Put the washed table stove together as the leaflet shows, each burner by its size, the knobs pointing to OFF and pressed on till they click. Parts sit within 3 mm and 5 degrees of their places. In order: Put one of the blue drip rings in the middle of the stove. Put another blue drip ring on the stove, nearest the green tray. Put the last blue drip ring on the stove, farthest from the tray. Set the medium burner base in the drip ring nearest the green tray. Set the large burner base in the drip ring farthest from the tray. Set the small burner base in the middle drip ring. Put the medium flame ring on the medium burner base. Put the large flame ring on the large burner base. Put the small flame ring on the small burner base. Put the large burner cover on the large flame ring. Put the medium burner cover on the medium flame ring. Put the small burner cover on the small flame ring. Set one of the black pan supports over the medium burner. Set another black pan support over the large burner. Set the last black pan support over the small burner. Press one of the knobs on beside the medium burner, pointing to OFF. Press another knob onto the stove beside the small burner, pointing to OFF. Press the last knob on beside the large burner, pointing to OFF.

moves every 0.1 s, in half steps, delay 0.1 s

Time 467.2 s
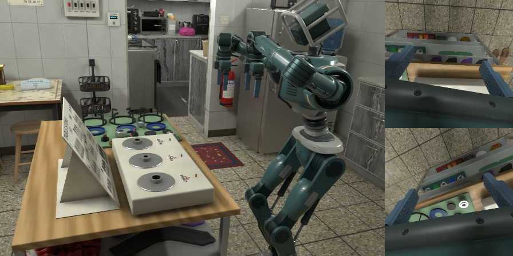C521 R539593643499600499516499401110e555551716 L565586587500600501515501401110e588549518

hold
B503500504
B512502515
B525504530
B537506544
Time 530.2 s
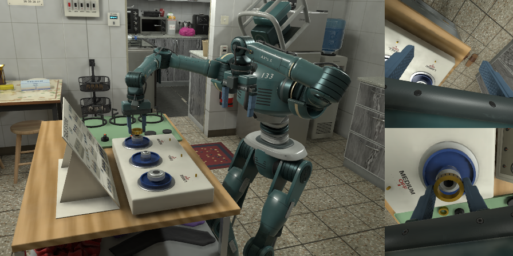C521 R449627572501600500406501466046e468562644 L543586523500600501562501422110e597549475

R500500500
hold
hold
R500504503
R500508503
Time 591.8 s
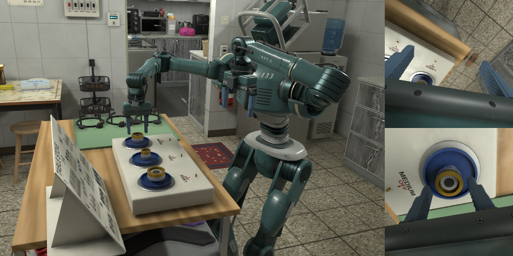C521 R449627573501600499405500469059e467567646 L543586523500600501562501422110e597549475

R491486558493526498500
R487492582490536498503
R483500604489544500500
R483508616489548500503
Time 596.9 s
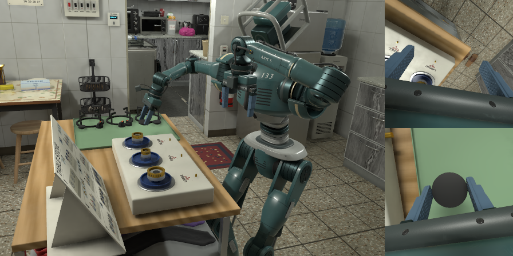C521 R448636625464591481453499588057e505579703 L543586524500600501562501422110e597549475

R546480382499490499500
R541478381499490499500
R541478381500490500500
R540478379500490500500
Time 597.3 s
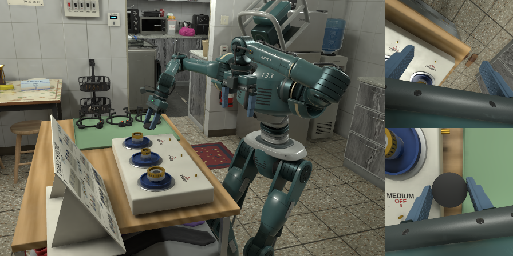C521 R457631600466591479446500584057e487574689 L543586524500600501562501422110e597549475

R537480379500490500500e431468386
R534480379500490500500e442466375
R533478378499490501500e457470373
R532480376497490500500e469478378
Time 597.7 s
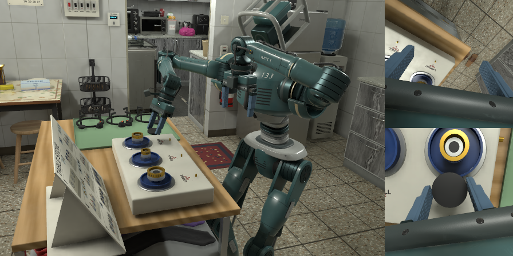C521 R466627573467592477440499580057e471567663 L543586523500600501562501422110e597549475

R529480376499488499500e482484374
R526480376500488500500e492486378
R520480376499490501500e503486381
R516480375499490501500
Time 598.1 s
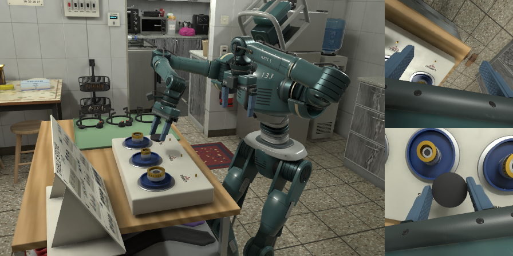C521 R472623546469592474434499575057e467563635 L543586523500600501562501422110e597549475

R512480373499490501500
R506482373499490499500
R503486373499490499500
R503488376499490501500
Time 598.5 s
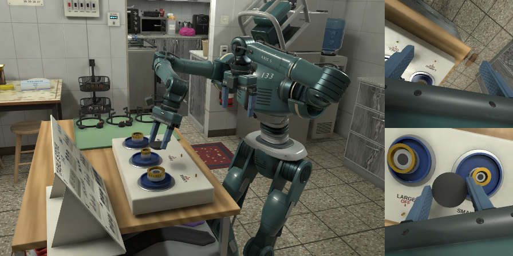C521 R474619519472592472429500571057e471562610 L543586523500600501562501422110e597549475

R503496390497490503500
R502504407499492501500
R499510438499494501500
R498516463
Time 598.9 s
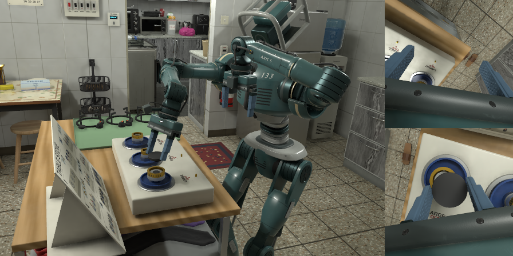C521 R476619496474592470425500566057e482565589 L543586523500600501562501422110e597549475

R495520483499498501500
R496520493
R499512499
hold
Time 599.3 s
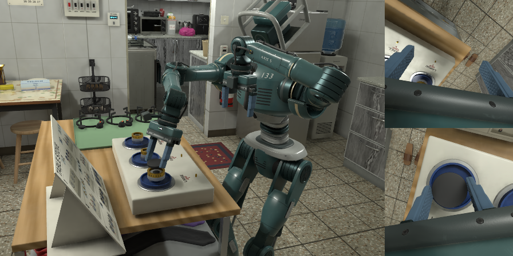C521 R476623493474592470424500565057e486568585 L543586523500600501562501422110e597549475

hold
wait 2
R499500501
R499504501
R499508501
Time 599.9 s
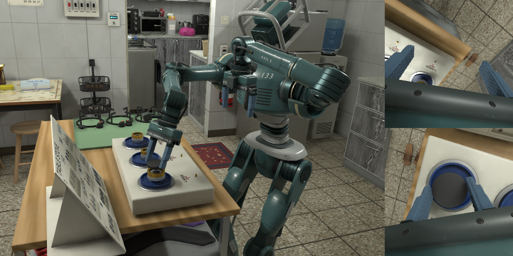C521 R476623493473591469424500565057e486568585 L543586523500600501562501422110e597549475

R501510501
R501510501
R500510500
R500510500
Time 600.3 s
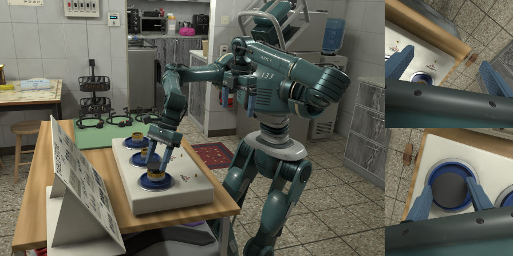C521 R476626493473591469424500565057e485569585 L543586523500600501562501422110e597549475

R500510500
R500510500
R500506500
hold
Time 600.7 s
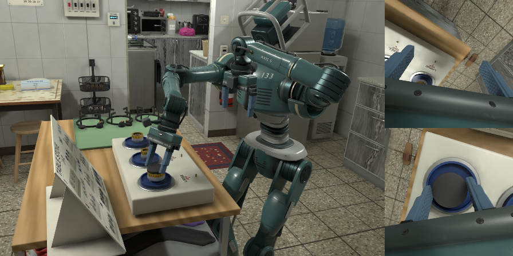C521 R476628493473591470424500565057e485571585 L543586523500600501562501422110e597549475

hold
R500500500500500500513
hold
hold
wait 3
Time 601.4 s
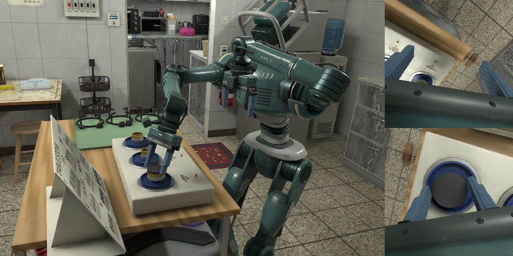C521 R476628493473591470424500565067e485571585 L543586524500600501562501422110e597549475

hold
hold
R500480506500498500500
R500462517501494499500
R499458548503488497500
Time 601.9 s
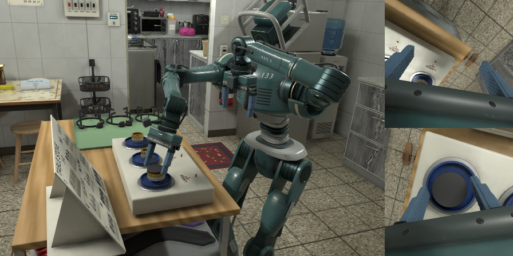C521 R476627493474591469424500564070e485570585 L543586523500600501562501422110e597549475

R496466581504484496500
R494476607506480494500e444474598
R495486623509478495500
R494492630509478495500
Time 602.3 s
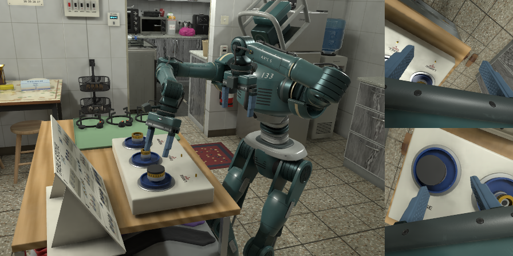C521 R475619509479593469417500555070e475564600 L543586524500600501562501422110e597549475

R494494630510478493500
R494496630510476493500
R494496630510476496500
R495498631510478496500
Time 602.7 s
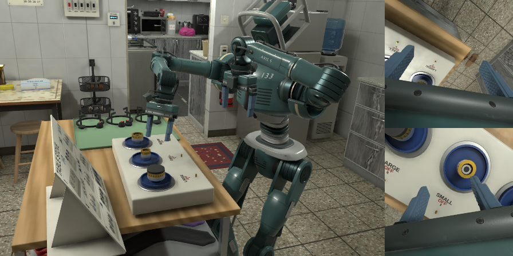C521 R473617537487595472409500540070e467563626 L543586524500600501562501422110e597549475

R495500629510478496500
R494508616510480496500e513508604
R496518595509482497500e516510584
R498526565506486497500e514510558
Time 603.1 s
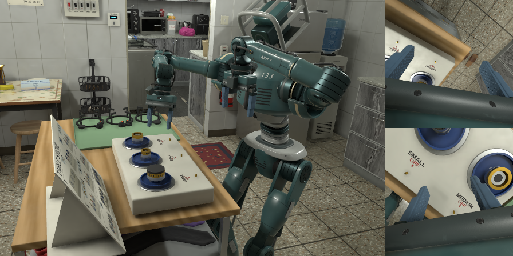C521 R472617563493597476403500526070e468565651 L543586524500600501562501422110e597549475

R499526537506492497500
R500516517504496499500
R500506506
hold
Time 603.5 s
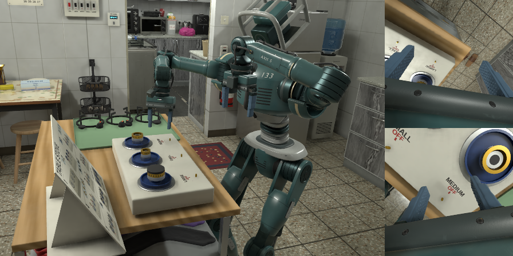C521 R472622573496598479402500518070e470567660 L543586523500600501562501422110e597549475

hold
B499498500
B497492500
B494485501
B491477501
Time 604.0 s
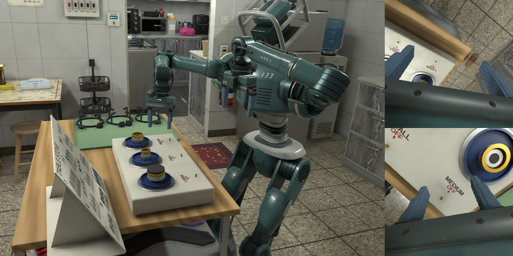C521 R471622574496598480402500518070e470567661 L543586524500600501562501422110e596549476

B488472501
B487469501
B487469501
B488471501
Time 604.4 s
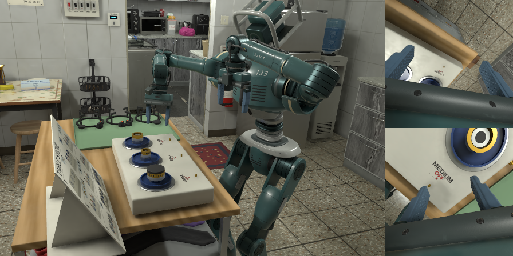C521 R468622586496598480402500518070e466567672 L539586536500600501563501422110e594549488

B490476501
B493482501
B496490501
hold
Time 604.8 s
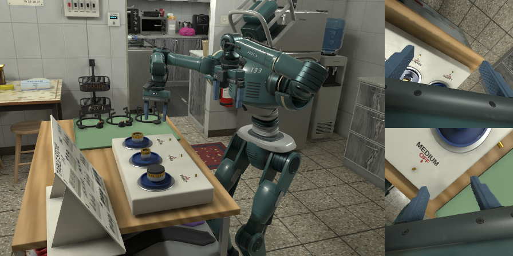C521 R465622597496598479402500518070e463567683 L536586548500600501563500422110e591549499

hold
hold
hold
hold
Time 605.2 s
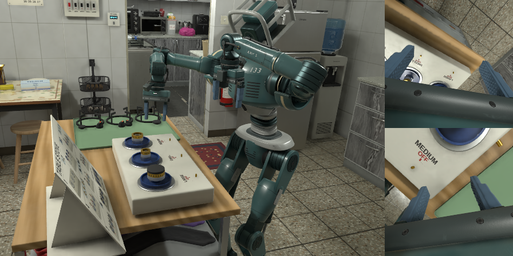C521 R465622597496598480402500518070e463567684 L536586548500600501563501422110e591549500

hold
hold
R500492506500498500500
R500484514501496499500
R499484525503494500500
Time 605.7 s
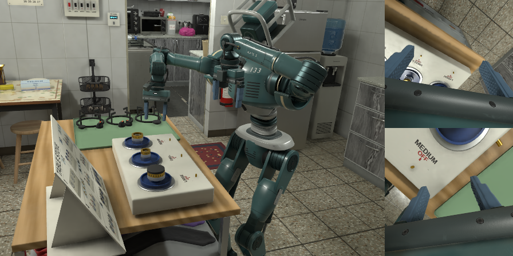C521 R465621598496598480401500517070e463567684 L536586548500600501563501422110e590549500

R498492538503492500500
R497500564504490499500
R495508588507486499495
R493520606507480499500
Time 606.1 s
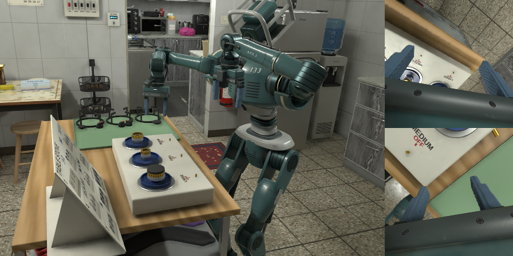C521 R464619607498598482401500511070e466567692 L536586548500600501563501422110e590549500

R491528619507478499493
R491532624508478500500
R494534624511478500500
R494534624511478500500
